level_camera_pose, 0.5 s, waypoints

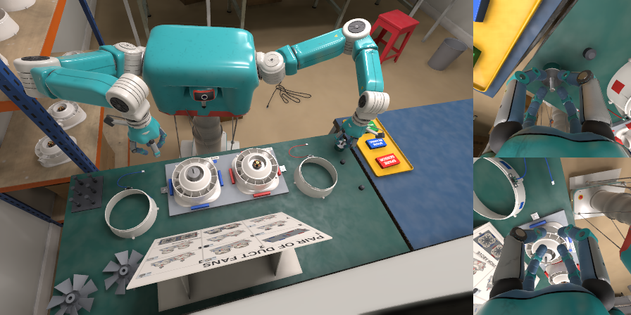R -216 589 399, 1 100 1, 79 -1 61, 28, tips 0 -21 123, 21 0 123, 0 21 123, -21 0 123. L 476 721 553, 0 100 -1, 18 -1 -98, 27, tips 0 20 123, 20 0 123, 0 -21 123, -21 0 123. Base. Camera 764, 5 84 54, 100 -6 0
R446647350501600501579499561028t500500500i500500500m500500500r500500500 L619680388500600499518499402027t500500500i500500500m500500500r500500500 B500500500

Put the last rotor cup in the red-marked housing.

R446647350501600501579499561029t500499500 L619680388500600499519499402015t500493500i493500500m500507500r507500500
